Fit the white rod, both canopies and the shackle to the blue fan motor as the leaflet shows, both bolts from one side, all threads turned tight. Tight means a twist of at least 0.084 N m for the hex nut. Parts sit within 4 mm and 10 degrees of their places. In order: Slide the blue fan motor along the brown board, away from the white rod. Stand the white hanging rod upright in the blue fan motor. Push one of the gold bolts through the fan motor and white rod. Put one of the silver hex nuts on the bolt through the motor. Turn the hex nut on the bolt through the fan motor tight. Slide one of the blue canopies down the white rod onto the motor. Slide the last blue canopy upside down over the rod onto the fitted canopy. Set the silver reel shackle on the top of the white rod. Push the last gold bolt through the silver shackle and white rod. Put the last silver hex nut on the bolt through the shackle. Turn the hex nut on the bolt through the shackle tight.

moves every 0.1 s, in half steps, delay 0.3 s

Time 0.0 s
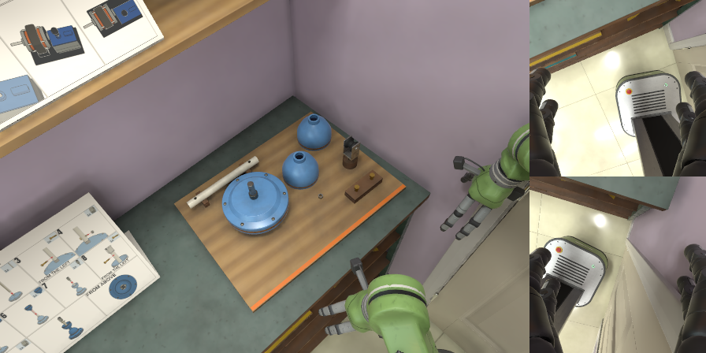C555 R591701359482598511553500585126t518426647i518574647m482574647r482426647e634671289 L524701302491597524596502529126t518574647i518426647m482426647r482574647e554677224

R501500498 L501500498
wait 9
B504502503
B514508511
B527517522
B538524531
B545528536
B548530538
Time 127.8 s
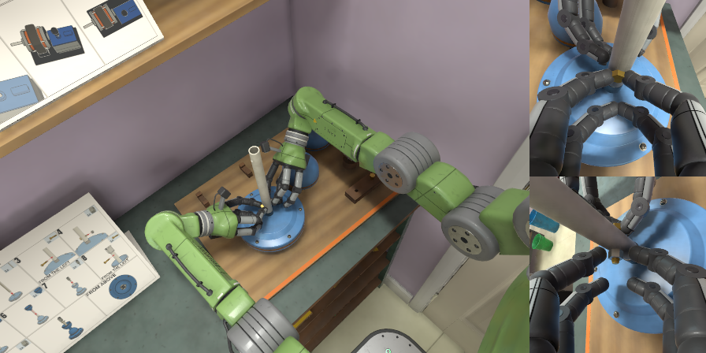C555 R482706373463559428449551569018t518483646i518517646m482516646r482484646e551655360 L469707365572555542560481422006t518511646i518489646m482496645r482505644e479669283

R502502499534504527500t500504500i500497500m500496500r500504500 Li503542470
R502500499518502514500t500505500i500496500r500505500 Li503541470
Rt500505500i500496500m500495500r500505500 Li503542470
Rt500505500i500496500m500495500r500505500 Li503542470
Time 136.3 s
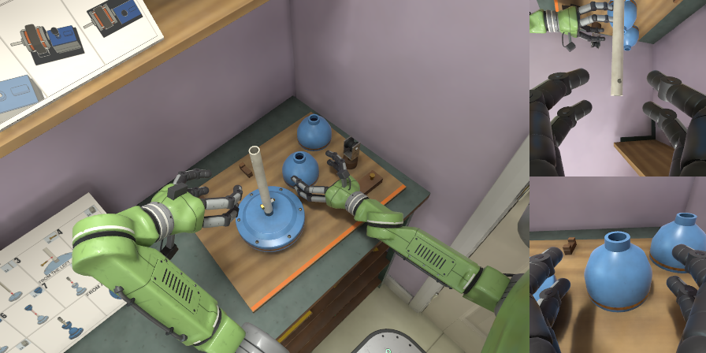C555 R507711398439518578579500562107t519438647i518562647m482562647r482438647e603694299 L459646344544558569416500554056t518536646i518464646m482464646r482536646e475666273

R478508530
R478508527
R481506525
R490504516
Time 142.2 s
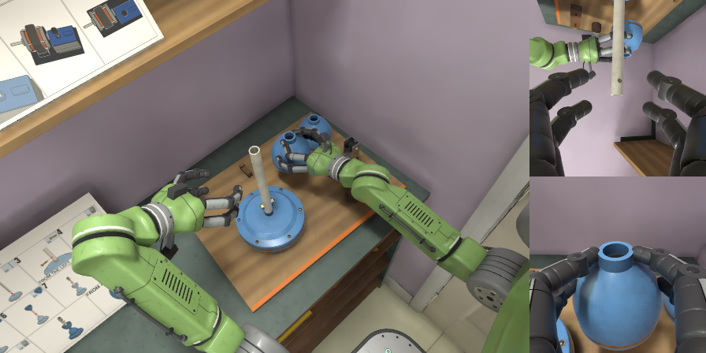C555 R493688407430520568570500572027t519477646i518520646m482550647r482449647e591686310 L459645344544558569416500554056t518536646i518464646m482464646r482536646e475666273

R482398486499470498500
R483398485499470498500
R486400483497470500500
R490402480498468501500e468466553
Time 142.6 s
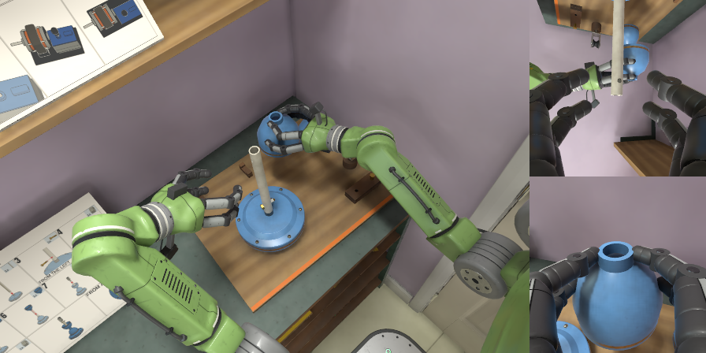C555 R486666405417520552553499585027t519477646i518520646m482550647r482449647e586681316 L459645344544558569416500554056t518536646i518464646m482464646r482536646e475666273

R493404475500464500500e467468562
R496406470500462500500
R500414462498460501500
R503422452498456501500
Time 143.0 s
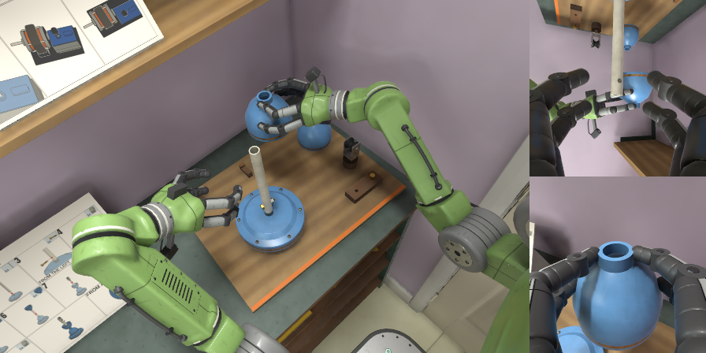C555 R483644400407521531532499595027t519477646i518520646m482550647r482449647e579674326 L459645344544558569416500554056t518536646i518464646m482464646r482536646e475666273

R500442439498454501500
R494464428497454502500
R485494420497458502500
R479522422497464502500
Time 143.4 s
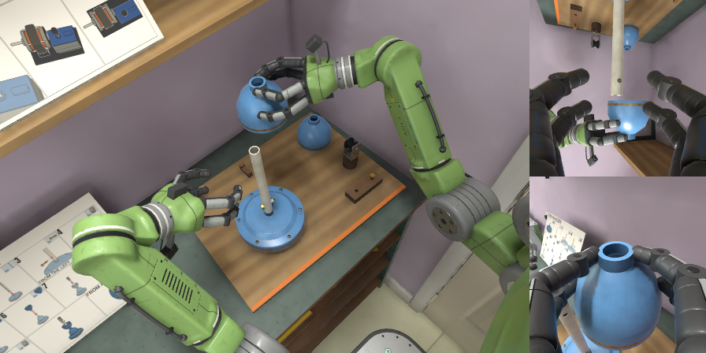C555 R482626390402520501501499600027t519477646i518520646m482550647r482449647e574664337 L459645344544558569416500554056t518536646i518464646m482464646r482536646e475666273

R481548444497476502500
R488564469498488501500
R494570487497494500500
R499568496t500528487i500459476
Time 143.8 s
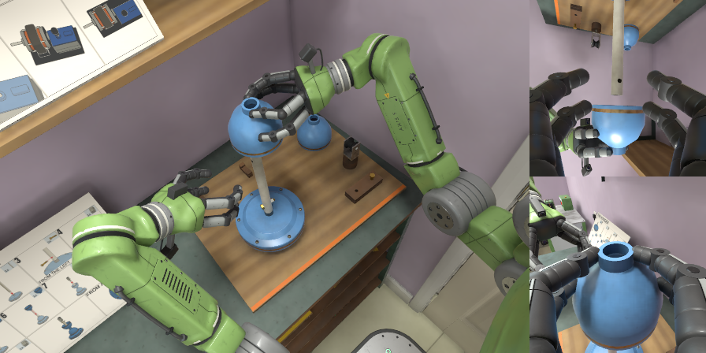C555 R479627373405518474473499596027t519477646i518520646m482550647r482449647e572662339 L459646344544558569416500554056t518536646i518464646m482464646r482536646e475666272

R502550499
R502532499
R502516499
hold
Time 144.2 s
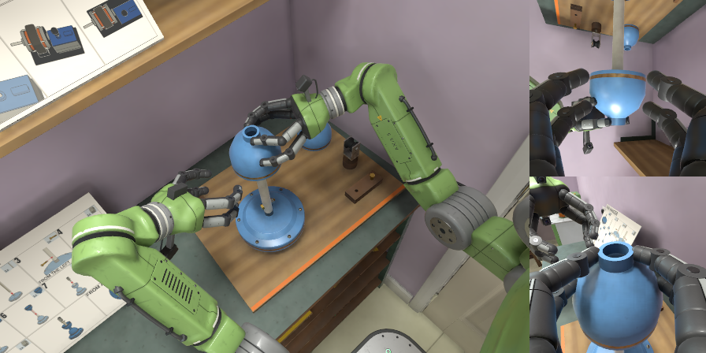C555 R477641371406517470470501595027t519477646i518520646m482550647r482449647e574668335 L459645344544558569416500554056t518536646i518464646m482464646r482536646e475666273

hold
hold
R502510496502500499500
R499522493503500498500
R499526493
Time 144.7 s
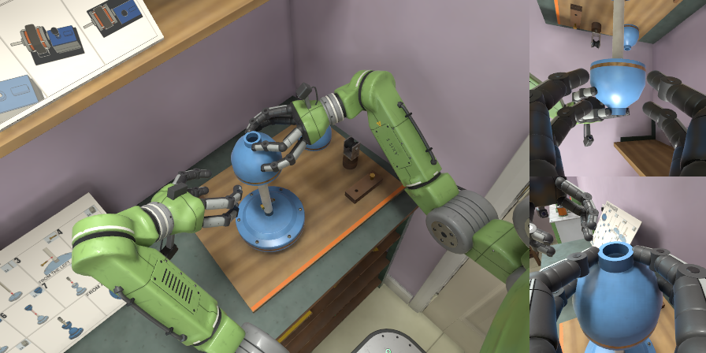C555 R477644371406518470469501595027t519477646i518520646m482550647r482449647e574670334 L459645344544558569416500554056t518536646i518464646m482464646r482536646e475666273

R502524496
R502524499
R502524499
R502524499
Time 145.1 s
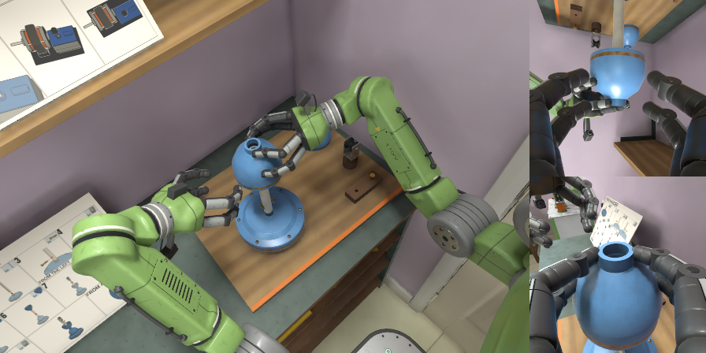C555 R477649370407519470469500595027t519477646i518520646m482550647r482449647e575671332 L459645344544558569416500554056t518536646i518464646m482464646r482536646e475666273

R503522500
R504512499
R503502498
hold
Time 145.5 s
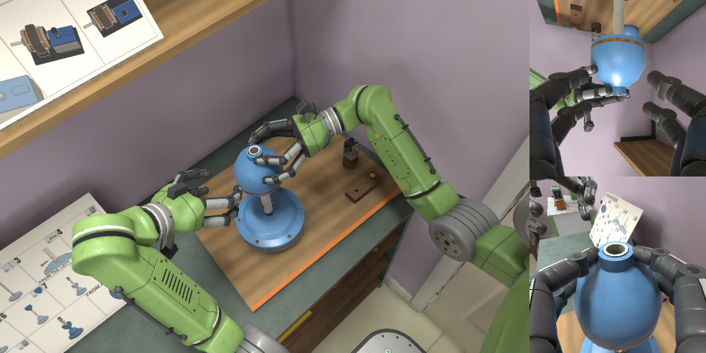C555 R477655370407519470469500595027t519477646i518520646m482550647r482449647e576674331 L459646344544558569416500554056t518536646i518464646m482464646r482536646e475666273

hold
R502518499
R502542499
R502564499
R502576499
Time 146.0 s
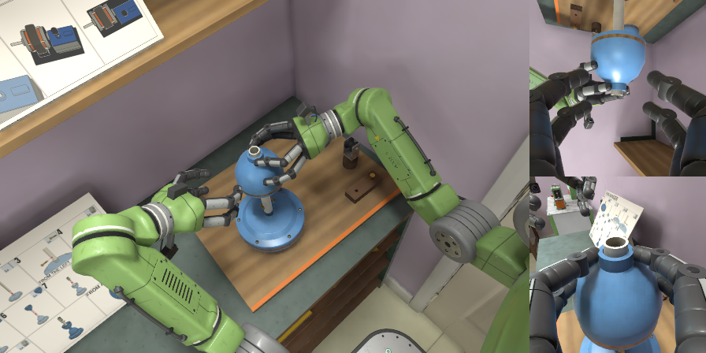C555 R477656370407519470470500595027t519477646i518520646m482550647r482449647e576674331 L459645344544558569416500554056t518536646i518464646m482464646r482536646e475666273

R502584499
R503586498
R504586499t500528488i500459477r500548489
R503584500
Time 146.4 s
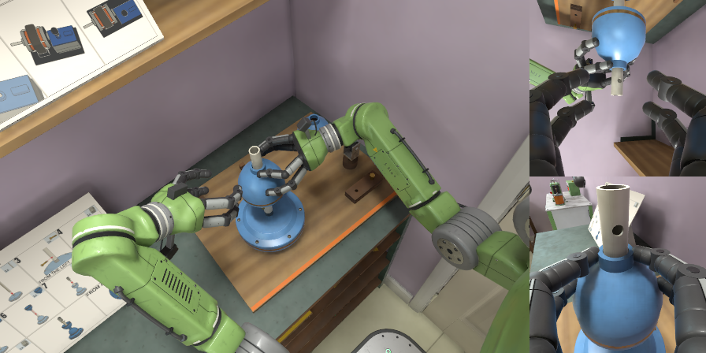C555 R477669370407519470469500595027t519477646i518520646m482550647r482449647e578678328 L459645344544558569416500554056t518536646i518464646m482464646r482536646e475666273

R502572499
R502556499
R502536499
R502520499
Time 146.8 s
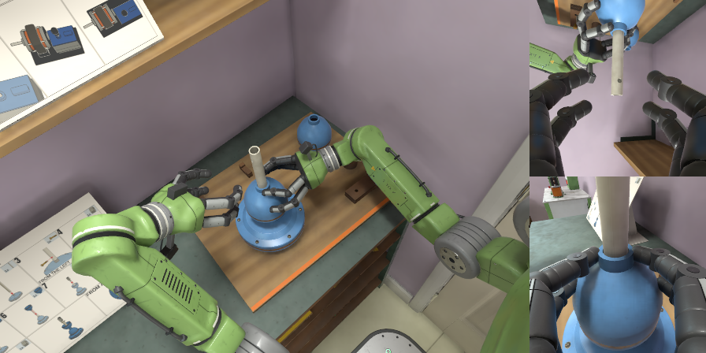C555 R477688370406519470469500595027t519477646i518520646m482550647r482449647e580684326 L459645344544558569416500554056t518536646i518464646m482464646r482536646e475666273

R503510498
hold
R502500499500500497500
R502500499
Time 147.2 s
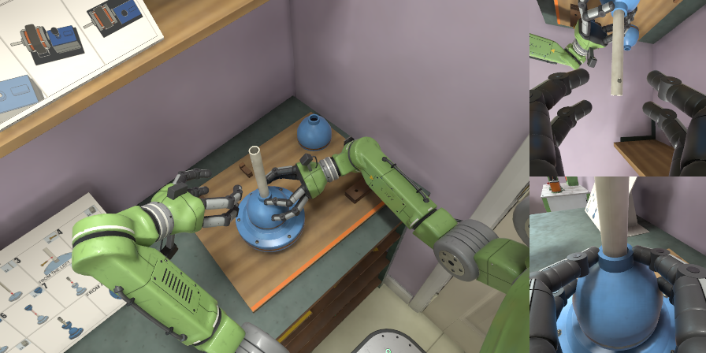C555 R477697370406519470469500595027t519477646i518520646m482549647r482449647e580686326 L459645344544558569416500554056t518536646i518464646m482464646r482536646e475666273

hold
Rt500517494i500471488m500470497r500530497
Rt500507498i500488497m500487500r500513500
Rt500499500i500500501m500501500r500499500
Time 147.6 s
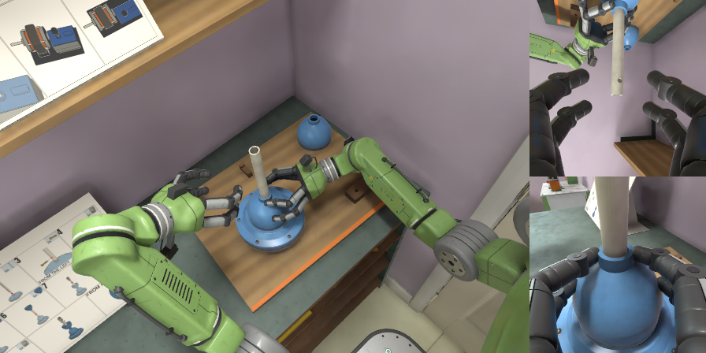C555 R477697370407520470470500595027t519477646i518520646m482550647r482449647e580686326 L459645344544558569416500554056t518536646i518464646m482464646r482536646e475666273

Rt500499500i500501500m500501500r500499500
Rt500499500i500501499m500501500r500499500
Rt500498500i500502499m500501500r500499500
Rt500493500i500507499m500505500r500495500
Rt500480500i500520500m500512500r500488500
Rt500477500i500528500m500516499r500486500
Rt500481500i500527500m500517499r500488500
Rt500482500i500523500m500511500r500491500
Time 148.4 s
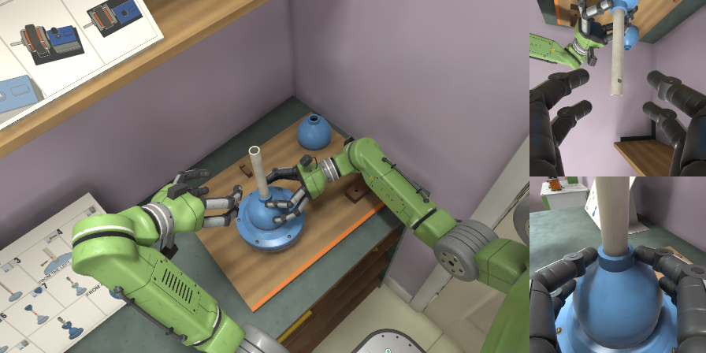C555 R477697370407520470469500595036t519472646i518525646m482554647r482445647e580686326 L459646344544558569416500554056t518536646i518464646m482464646r482536646e475666273

Rt500481501i500519500
Rt500480500i500514501r500497500
Rt500490501i500512500
Rt500495500m500499500
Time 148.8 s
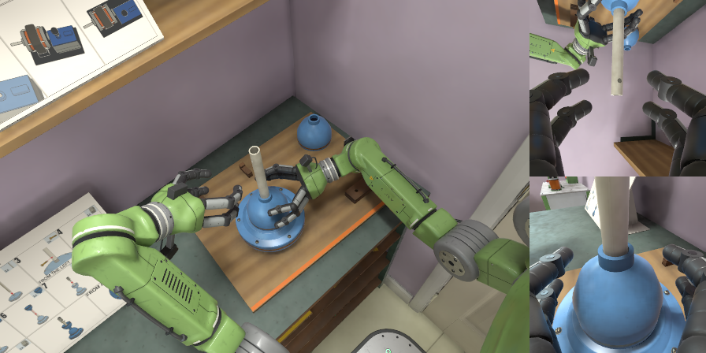C555 R477697370407520470469500595093t519446646i518556647m482574646r482429647e580686326 L459645344544558569416500554056t518536646i518464646m482464646r482536646e475666273

Rt500498500
Rt500498499
R512498503
R528498506
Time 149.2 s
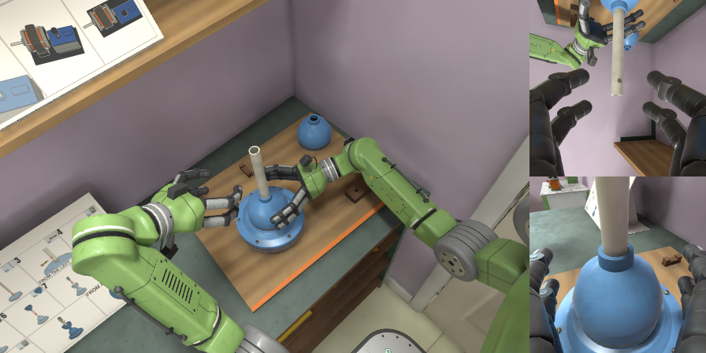C555 R477697370407520470470500595126t519428647i518573647m482574647r482426647e580686326 L459645344544558569416500554056t518536646i518464646m482464646r482536646e475666273

R544500511
R556500517
R562498520
R561498523t500503500i500498500m500498500r500503500
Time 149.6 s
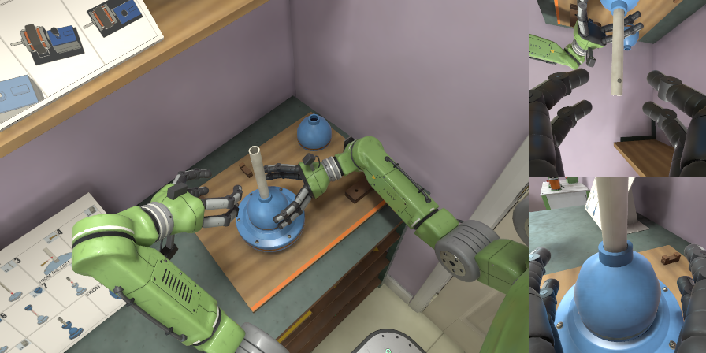C555 R480697371407520470470500595126t519426646i518574647m482574647r482426647e581686325 L459646344544558569416500554056t518536646i518464646m482464646r482536646e475666273

R541496536500508503500t500509500i500492500m500492500r500508500
R516492556501518504500t500511500i500491500m500491500r500510500
R488486578502530506500t500507502i500489503m500488503r500511503
R467480594502540509500t500497500i500501499m500500499r500500499
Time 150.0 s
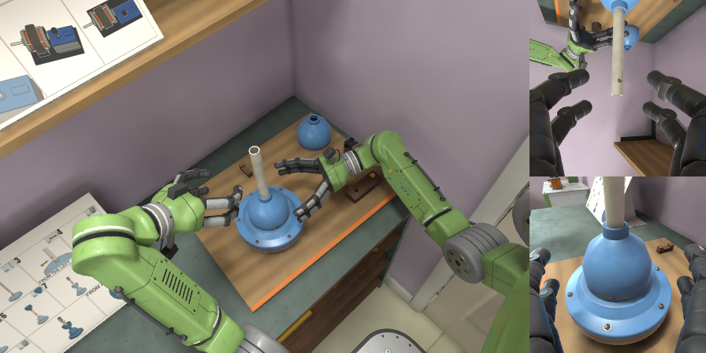C555 R492697375407520470470500595126t519427646i518573647m482573647r482427647e584686324 L459645344544558569416500554056t518536646i518464646m482464646r482536646e475666273

R464480597503550510500t500500499i500498499m500498499r500502499
R469478590503558513500t500501499i500501498r500500498
R481476576504562518500t500504499i500498499r500501499
R493476562503564520500t500513502i500482502m500481502r500519502
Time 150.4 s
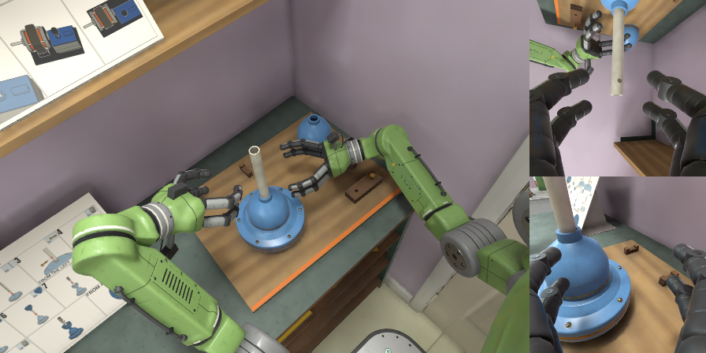C555 R491695392402515490490499599112t519435648i518563649m482562648r482437648e583686328 L459645344544558569416500554056t518536646i518464646m482464646r482536646e475666273

R506482543503566523500t500501500i500499500m500501500r500501500
R518488529500566523500m500504499r500497499
R526510520495566517500
R528532516490564510500
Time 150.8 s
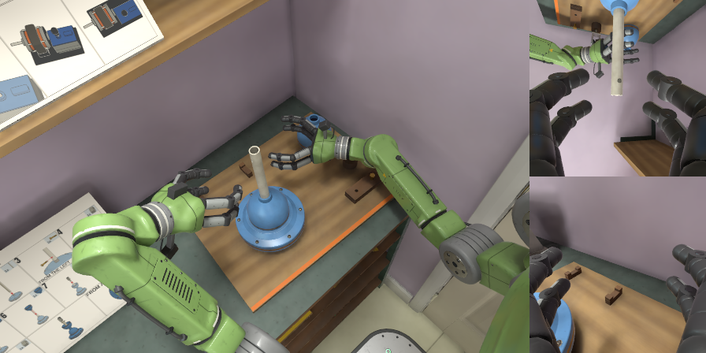C555 R486690411405504532532499595103t519440647i518559647m482558647r482441647e583688323 L459645344544558569416500554056t518536646i518464646m482464646r482536646e475666272

R532554515486562501500m500501500r500498500e494466492
R535566518481562495500
R540570522479562489500
R545564528482562486500
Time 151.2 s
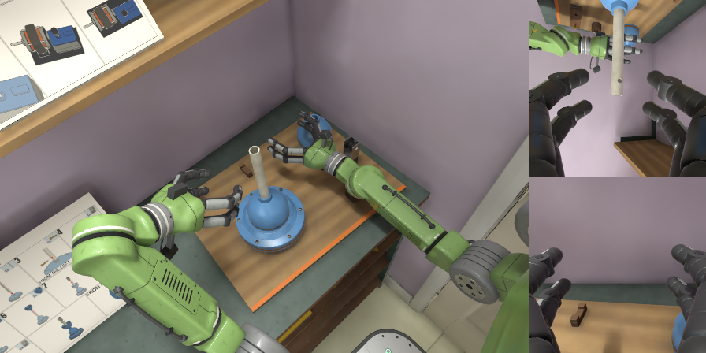C555 R491692418431496572572507569107t519438647i518561647m482562646r482439646e586689315 L459645344544558569416500554056t518536646i518464646m482464646r482536646e475666273

R546546532486560486500
R543532532489556486500
R535518526493544488500
R522508515495530491500
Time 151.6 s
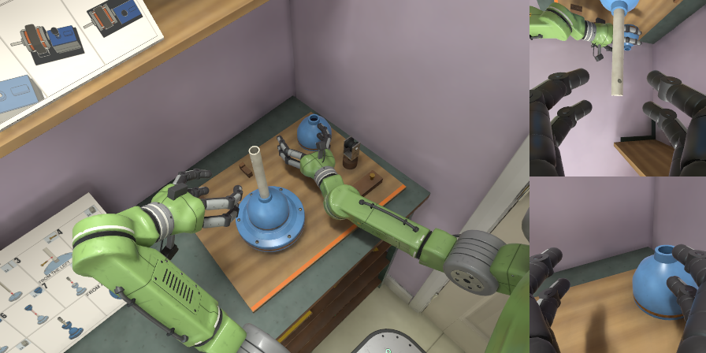C555 R501706424469510595595509530108t519438647i518562647m482562647r482438647e579682319 L459646344544558569416500554056t518536646i518464646m482464646r482536646e476665272

R512502506 L503498498
hold
R504498499498502501500
hold
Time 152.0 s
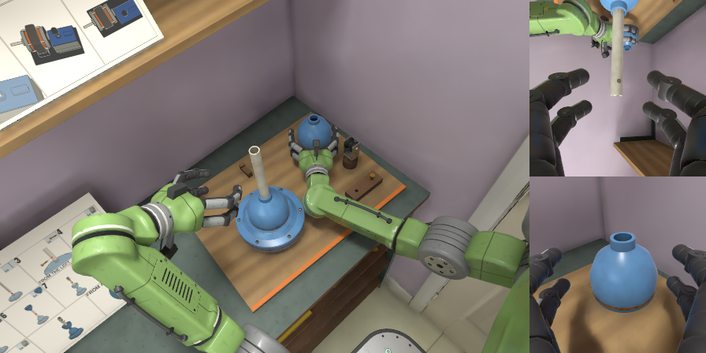C555 R509712430501517599600501498108t519438647i518562647m482562647r482438647e569680325 L459646344544558569416500554056t518536646i518464646m482464646r482536646e476665272

hold
hold
hold
hold
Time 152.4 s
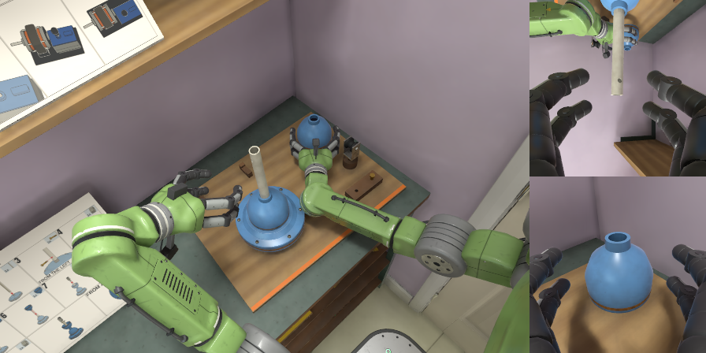C555 R509711430504517598600501496108t519438647i518562647m482562647r482438647e568679326 L459645344544558569416500554056t518536646i518464646m482464646r482536646e476665272

R503500500
hold
hold
hold
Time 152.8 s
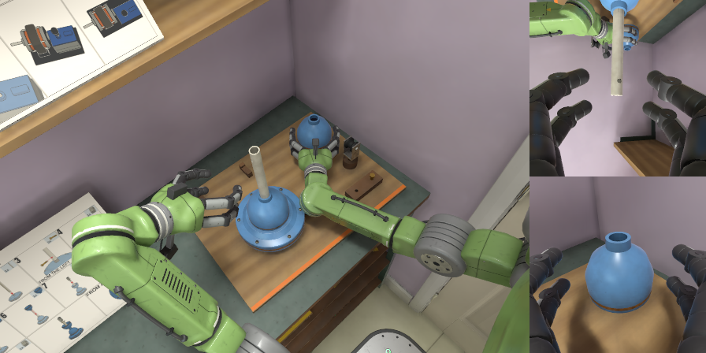C555 R509711431504518598600501496108t519438647i518562647m482562647r482438647e568679326 L459646344544558569416500554056t518536646i518464646m482464646r482536646e476665272

R502502516502500499500
R502504532
R503506536
R504508538
R503508536
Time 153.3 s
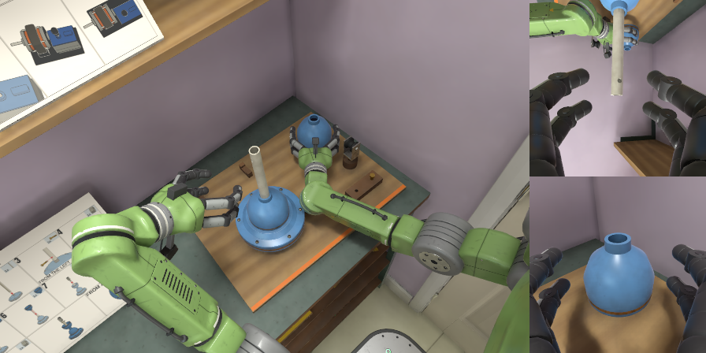C555 R509712433504517598600500496108t519438647i518562647m482562647r482438647e567679327 L459645344544558569416500554056t518536646i518464646m482464646r482536646e476665272

R505506532
R504504518
hold
hold
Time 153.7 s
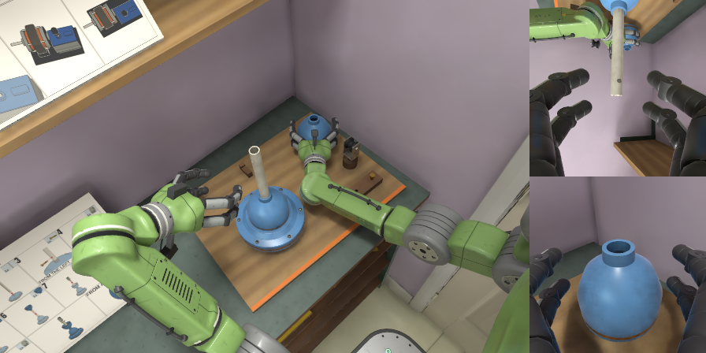C555 R510714441504517598600500496108t519438647i518562647m482562647r482438647e564679332 L459646344544558569416500554056t518536646i518464646m482464646r482536646e476665272

Rt500504500i500498500m500497500r500503500
Rt500506500i500496500m500495500r500505500
Ri500496500m500495500r500505500
Rt500503500i500496500m500495500r500505500
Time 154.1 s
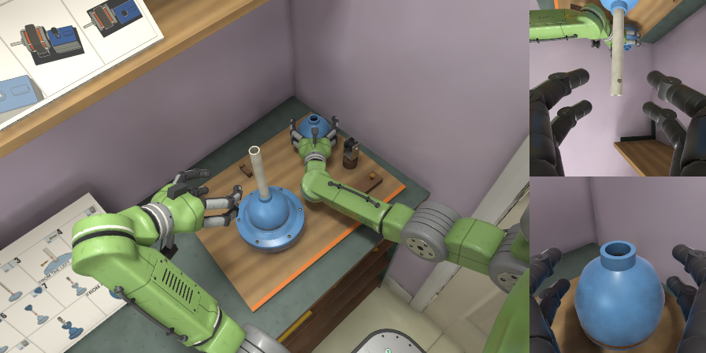C555 R510714443504517598600500496107t519439647i518561647m482561647r482439647e563679333 L459645344544558569416500554056t518536646i518464646m482464646r482536646e476665272

Ri500496500m500495500r500505500
Rt500502500i500496500m500495500r500505500
Rt500502500i500495500m500495500r500505500
Rt500503500i500495500m500495500r500505500
Rt500503500i500495500m500499500r500501500
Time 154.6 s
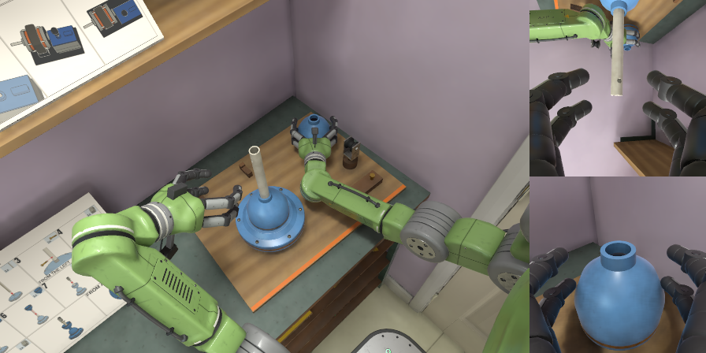C555 R510714443504517598600500496095t519444647i518555647m482554646r482446646e563679333 L459646344544558569416500554056t518536646i518464646m482464646r482536646e476665272

Rt500504500i500495500
Rt500504500i500495500
Ri500495500
Rt500503500i500495500
Rt500503500i500495500
Ri500495500
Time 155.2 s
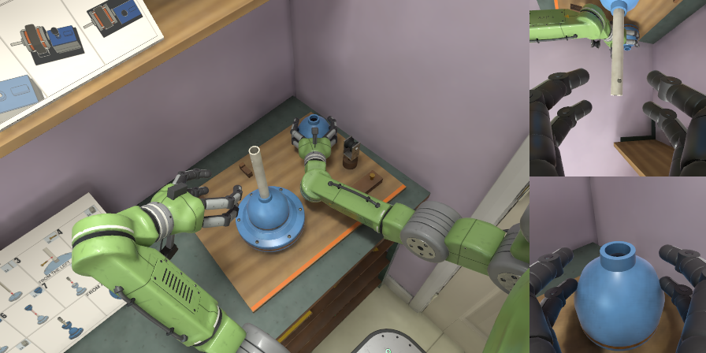C555 R510714443504517598600500496082t519449646i518548647m482553646r482447646e563679333 L459646344544558569416500554056t518536646i518464646m482464646r482536646e476665272

Rt500502500i500495500
Rt500502500i500495500
Rt500502500i500495500
Rt500502500i500495500
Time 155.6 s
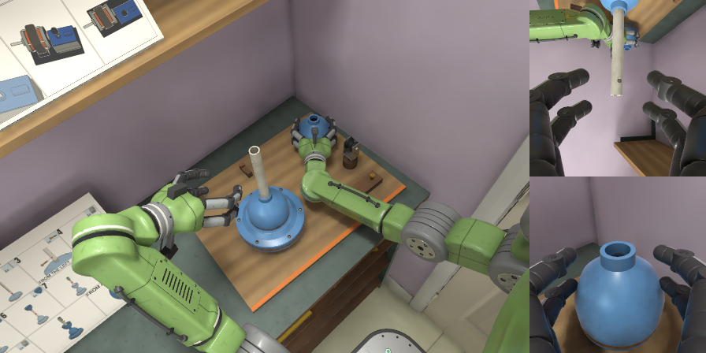C555 R510714443504517598600500496073t519453646i518542647m482553646r482447646e563679333 L459646344544558569416500554056t518536646i518464646m482464646r482536646e476665272

Rt500502500i500495500
Rt500503500i500495500
Rt500504500i500495500
Rt500505500i500495500
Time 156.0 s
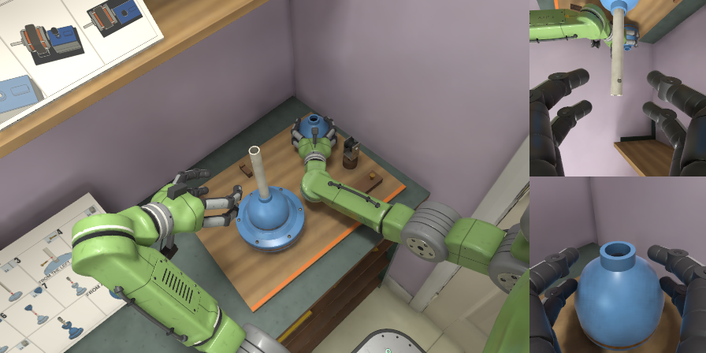C555 R510714443504517598600500496065t519455646i518537647m482553646r482447646e563679333 L459646344544558569416500554056t518536646i518464646m482464646r482536646e476665272

Rt500505500i500495500
Rt500505500i500495500
Rt500505500i500495500
Rt500505500i500495500
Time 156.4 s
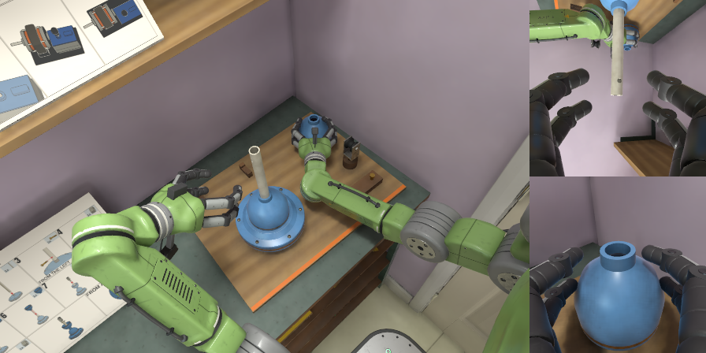C555 R510714443504517598600500496055t519460646i518531647m482553646r482447646e563679333 L459646344544558569416500554056t518536646i518464646m482464646r482536646e476665272

Rt500505500i500495500
Rt500505500i500495500
Rt500505500i500499500
Rt500505500r500501500
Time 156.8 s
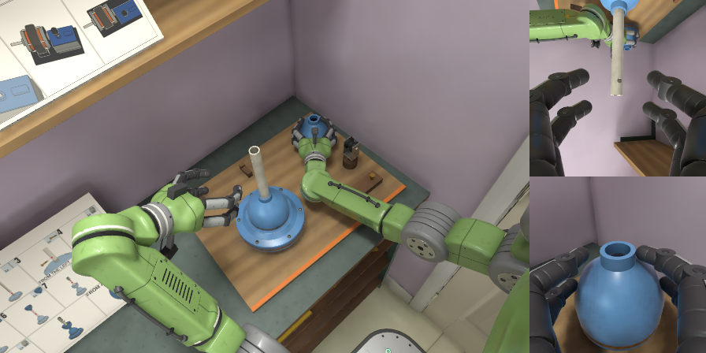C555 R510714443504517598600500496043t519466646i518525647m482553646r482447646e563679333 L459646344544558569416500554056t518536646i518464646m482464646r482536646e476665272

Rt500505500
Rt500505500
Rt500505500
Rt500505500
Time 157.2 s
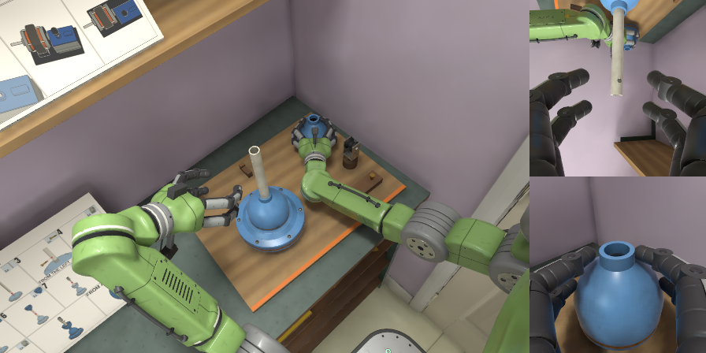C555 R510714443504517598600500496036t519472646i518524647m482553646r482446646e563679333 L459646344544558569416500554056t518536646i518464646m482464646r482536646e476665272

Rt500505499i500489497m500489501r500511501
Rt500517493i500472488m500469497r500530498
Rt500527486i500458477m500452490r500547491
Rt500530485i500456475m500449488r500551488
Ri500457476
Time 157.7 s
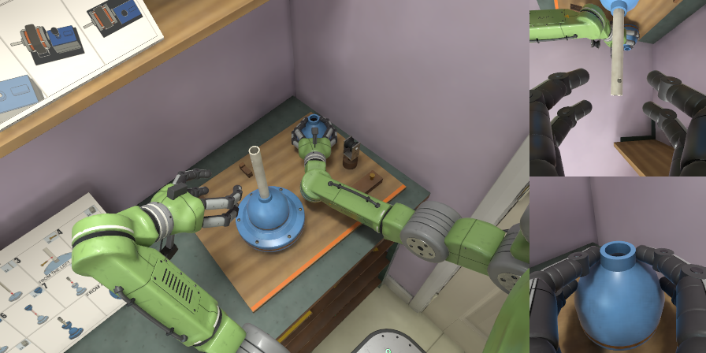C555 R510714443504517598600500496030t519477647i518524647m482552646r482448646e563679333 L459646344544558569416500554056t518536646i518464646m482464646r482536646e476665272

hold
Ri500458476
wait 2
R502474499
R502450496500498497500
R497438487505488491500
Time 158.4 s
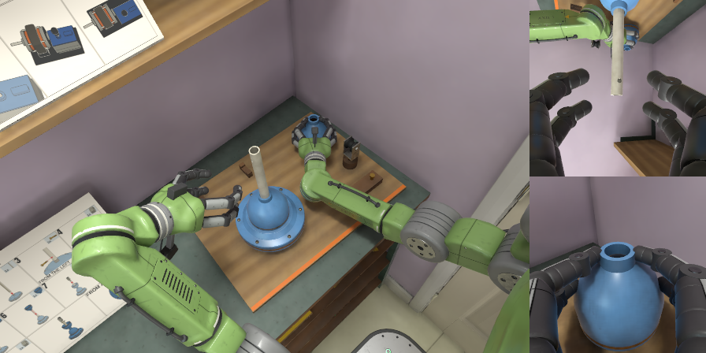C555 R510714443504517598600500496027t518479646i518522646m482550646r482450646e563679334 L459646344544558569416500554056t518536646i518464646m482464646r482536646e476665272

R493440478509478483500
R488442469513470474500
R486446463515464468500
R485448458518464465500
